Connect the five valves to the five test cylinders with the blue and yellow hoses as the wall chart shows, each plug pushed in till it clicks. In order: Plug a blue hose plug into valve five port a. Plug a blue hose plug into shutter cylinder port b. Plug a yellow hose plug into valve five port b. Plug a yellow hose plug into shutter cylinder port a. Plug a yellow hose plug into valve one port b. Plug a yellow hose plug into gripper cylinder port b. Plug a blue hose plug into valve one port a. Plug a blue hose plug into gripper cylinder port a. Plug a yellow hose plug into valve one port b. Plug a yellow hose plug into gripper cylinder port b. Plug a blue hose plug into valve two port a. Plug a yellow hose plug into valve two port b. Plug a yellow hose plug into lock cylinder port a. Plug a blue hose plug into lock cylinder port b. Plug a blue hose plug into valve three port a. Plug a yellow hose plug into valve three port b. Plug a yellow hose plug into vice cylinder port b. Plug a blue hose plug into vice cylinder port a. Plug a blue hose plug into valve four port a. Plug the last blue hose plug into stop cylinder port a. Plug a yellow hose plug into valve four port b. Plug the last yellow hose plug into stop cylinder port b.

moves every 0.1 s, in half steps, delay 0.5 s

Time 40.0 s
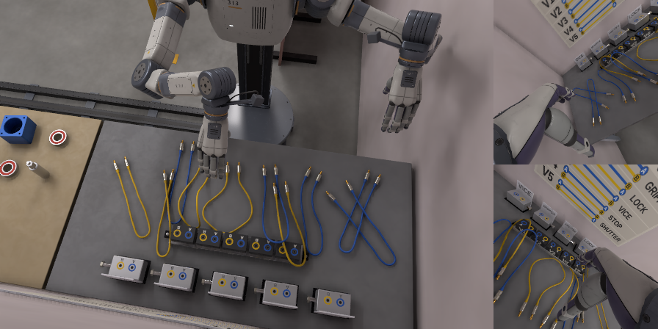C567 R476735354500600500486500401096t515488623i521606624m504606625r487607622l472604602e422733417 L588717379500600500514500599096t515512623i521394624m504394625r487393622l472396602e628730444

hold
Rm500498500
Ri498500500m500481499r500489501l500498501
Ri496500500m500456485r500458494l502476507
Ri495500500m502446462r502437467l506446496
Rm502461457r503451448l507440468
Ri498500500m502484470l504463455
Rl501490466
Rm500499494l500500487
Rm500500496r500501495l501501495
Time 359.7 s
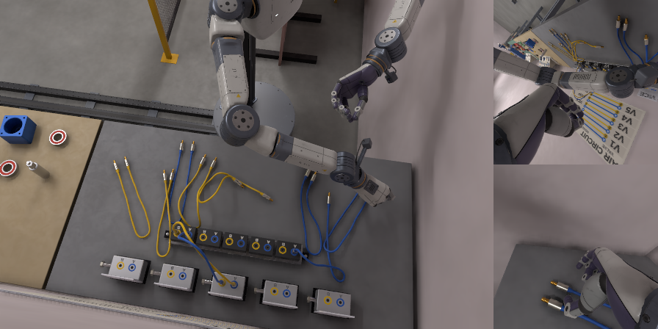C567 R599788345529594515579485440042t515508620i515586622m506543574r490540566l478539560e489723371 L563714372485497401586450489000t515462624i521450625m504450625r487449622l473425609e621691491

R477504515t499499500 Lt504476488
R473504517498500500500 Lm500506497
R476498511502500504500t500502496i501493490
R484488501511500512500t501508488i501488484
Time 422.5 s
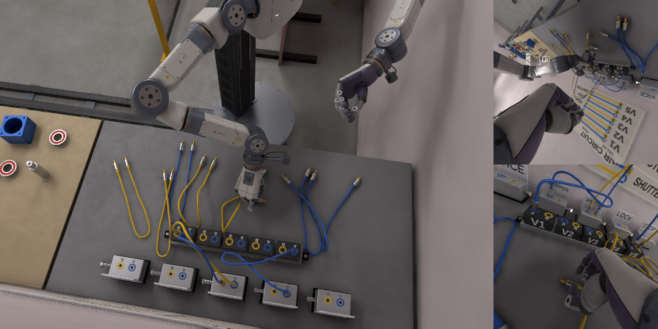C567 R502792339523597488460498408010t518529606i518564607m507543574r490540566l479539559e427712386 L563714372485497401586450489000t514454622i522449626m504451625r487449622l472447609e621691491

Rm500500503r500500502l501500502
Rt499503501i500497501
Rm500500501
Ri500496501
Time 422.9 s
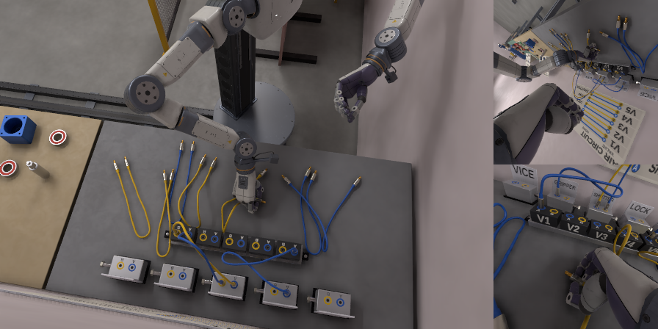C567 R503798339535593489468501405005t518532605i518560606m506543573r490540565l479539559e426710387 L563714372485497401586450489000t514454622i522449626m504451625r487449622l472447609e621691491

Rt500498500i501495500
Rt500502499i500497499r500500499l500500499
R500506500t501509496i502492496m500500497r500500497l500500498
R500504502t501515493i502488493l500500497
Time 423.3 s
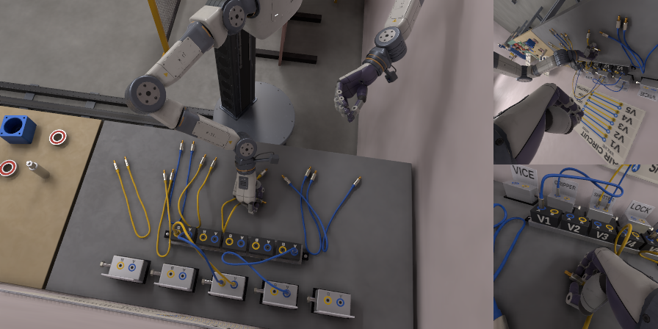C567 R503798339536593488468500405006t518532606i518563607m506543574r490540566l479539560e426710387 L563713372485497401586450489000t514454622i522449626m504451625r487449622l472447609e621691491

R500498502t501516492i502487492m500500497r500500497
R500490502i503487493m500500497r500500497l501500497
R500480500t501512494i501488494m500500497r500500497
R500474500t501507497i499492496m500500497r500500497l501501498
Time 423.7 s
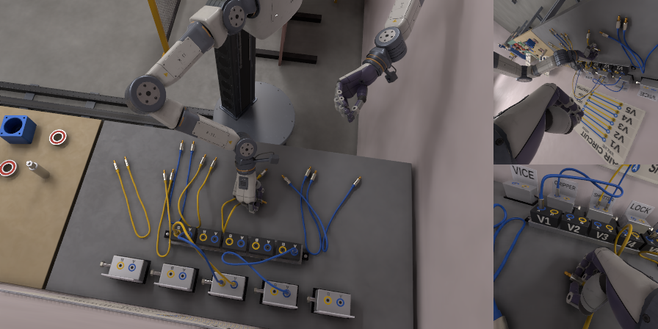C567 R503798339536593488468500405003t518532606i518558607m507543574r490540566l479539560e426710387 L563714372485497401586450489000t514454622i522449626m504451625r487449622l472447609e621691491

R500482500t501506498i501494497m500500497r500500497l500500498
R500492500m500500497l500500498
Rm500500497r500501497l500500498
Ri501493497m500500497l500501498
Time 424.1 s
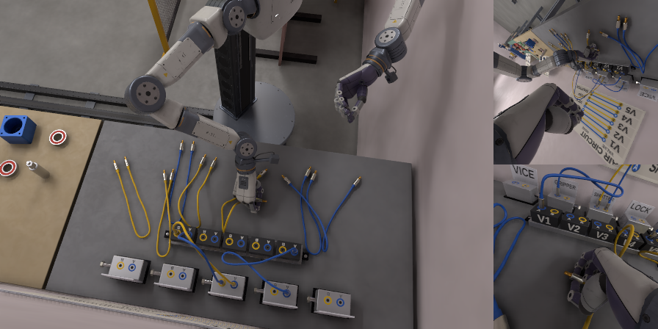C567 R503797339536593489468501405000t517536605i521557607m507543570r490540563l479539556e425710387 L563714372485497401586450489000t514454622i522449626m504451625r487449622l472447609e621691491

R500502500
R500510500m500501499r499501499l500501499
R500520500
R500524500
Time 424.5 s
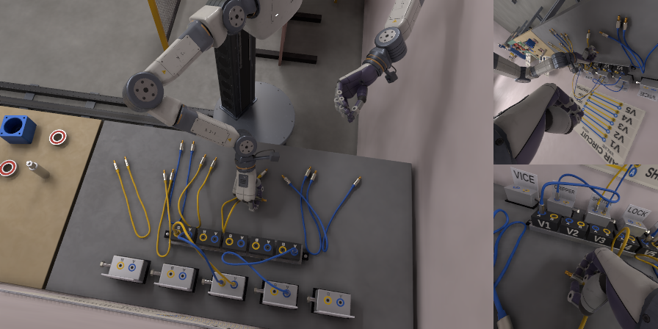C567 R503794339536593488468501405001t517535606i518558607m507543566r490540559l479539554e425708388 L563714372485497401586450489000t514454622i522449626m504451625r487449622l472447609e621691491

R500522500m500501499r500501499l500501500
R498514500t501505498i501496498m500500502r500500501l500500501
Rt500500499i500501500m500500506r500500504
Rt500496501i499505500m500499510r500499508l501497505
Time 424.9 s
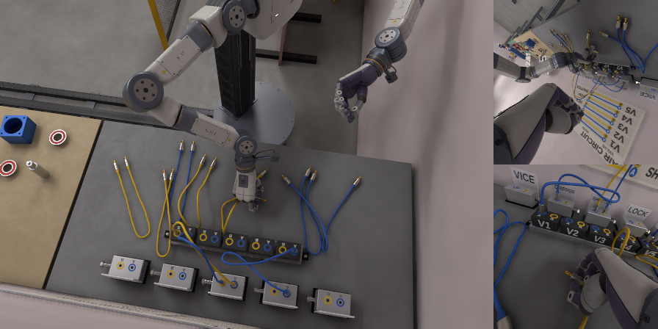C567 R503794339536593488468501405001t517534606i518558607m507544563r490541557l479541552e425708388 L563714372485497401586450489000t514454622i522449626m504451625r487449622l472447609e621691491

R500508500t500496502i499506501m500499508r500499507l501498507
Rt500496501i499506501r500499506
Rt499496501m499500503r500500504
R496504502t499496501i499503501r500500503l500500501
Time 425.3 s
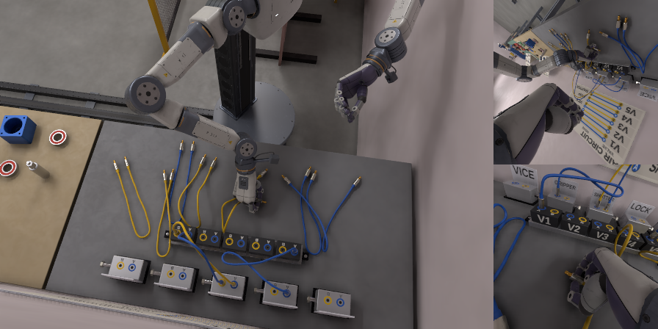C567 R503798339536593488468500405002t518535606i518558607m507545563r490542557l478541552e426710387 L563713372485497401586450489000t514454622i522449626m504451625r487449622l472447609e621691491

R490502502m499501503r500500502
R490502502r500500501
Rt500503499i500497499m501500500r500500498
Rt500506498i501494498m501500497r500500497l501501498
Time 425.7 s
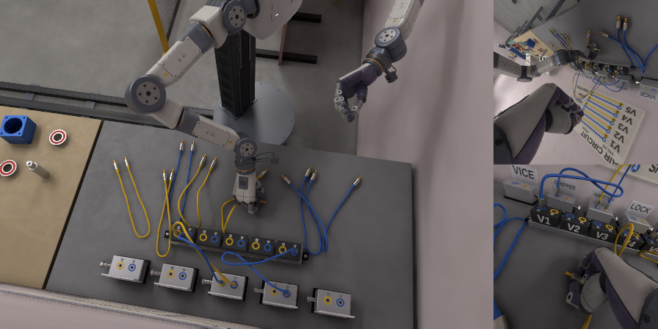C567 R503798339536593488468500405006t518532606i518563607m507543572r490540565l479539558e426710387 L563713372485497401586450489000t514454622i522449626m504451625r487449622l472447609e621691491

Rt501509496i502491496r500500497
Rt501512495i502489495m500500497r500500497l501500497
Rt501512495i502489495m500500497r500500497l500500498
Rm500500497r500500497l500500498
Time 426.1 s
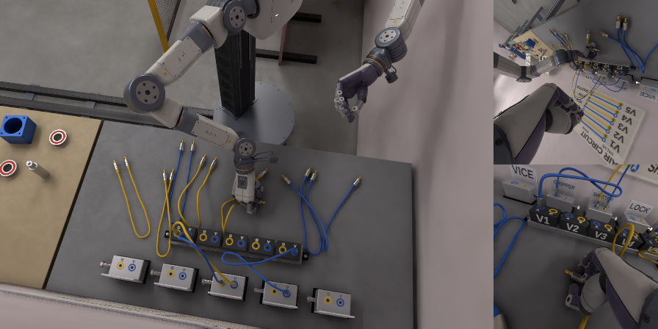C567 R502797340536593488468500405011t517529606i517565608m506544574r490540568l479539559e425709387 L563714372485497401586450489000t514454622i522449626m504451625r487449622l472447609e621691491

Rt501511495i502489495m500500497r500500497l500500498
Rt501512494i502488494m500500497r500500497l501501498
Rt502512494i503487494m500500497l500501498
R500498500m500500497r500501497l500501498
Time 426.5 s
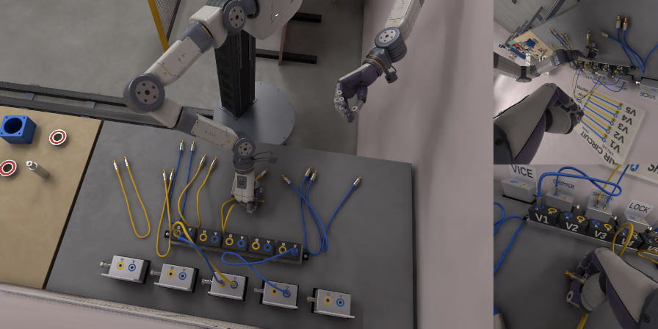C567 R502798340536593489468501405001t518535604i519559605m507544571r490540564l479540557e425709387 L563714372485497401586450489000t514454622i522449626m504451625r487449622l472447609e621691491

R500496500
R500492500t501513493m500501498r500501497l500501498
R500488498t502514492i493491495
R502480500
